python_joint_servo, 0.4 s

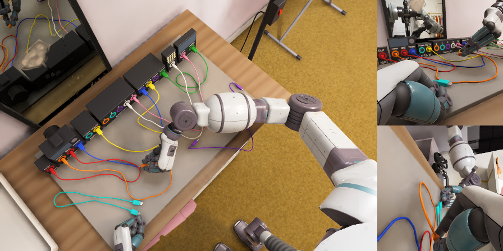R joints 62 35 -53 106 97 -59 -114, 613 69 72, 45 62 -65, -79 61 3, 0, tips 19 46 154, 24 71 156, 9 56 78. L joints 2 14 18 126 64 -64 -14, 485 238 -6, 14 -55 -82, -94 18 -29, 0, tips 46 -80 125, 28 -55 79, 8 -50 80. Torso joints 482. Base. Camera 374 84 1095, 22 -22 -95, -70 -71 0
right.servo_j([1.081, 0.611, -0.933, 1.852, 1.687, -1.033, -1.996])
right.gripper.move(0.000)
right.move_thumb(0.019, 0.046, 0.154)
right.move_index(0.024, 0.071, 0.156)
right.move_middle(0.009, 0.056, 0.078)
left.servo_j([0.031, 0.248, 0.323, 2.196, 1.123, -1.123, -0.248])
left.gripper.move(0.000)
left.move_thumb(0.046, -0.080, 0.125)
left.move_index(0.028, -0.055, 0.079)
left.move_middle(0.008, -0.050, 0.080)
torso.move(0.482)
base.move(0.000, 0.000, 0.000)

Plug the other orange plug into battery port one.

right.servo_j([1.120, 0.597, -0.924, 1.907, 1.333, -0.856, -1.511])
right.gripper.move(0.001)
right.move_thumb(0.023, 0.067, 0.147)
right.move_index(0.028, 0.052, 0.149)
left.servo_j([0.031, 0.243, 0.321, 2.171, 1.139, -1.115, -0.267])
left.move_thumb(0.043, -0.080, 0.126)
left.move_index(0.028, -0.056, 0.079)
left.move_middle(0.007, -0.049, 0.082)
